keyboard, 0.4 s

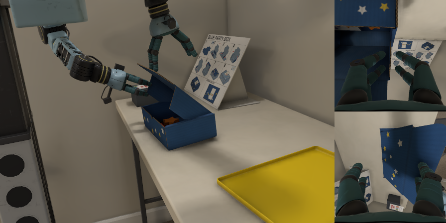R 5 141 978, 20 98 8, -92 21 -34, 112, tips 18 -66 131, 19 66 131, -19 66 131, -19 -66 131. L -100 246 1078, 84 44 32, -36 1 93, 21, tips 18 19 131, 19 -18 131, -19 -19 131, -19 19 131. Base. Camera 389, -3 30 95, 100 9 0

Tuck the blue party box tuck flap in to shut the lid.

R> a13 f19 s5 k1 j2 index 0 -1 0 middle 0 -1 0 L> a12 f3 w48 k1 j4
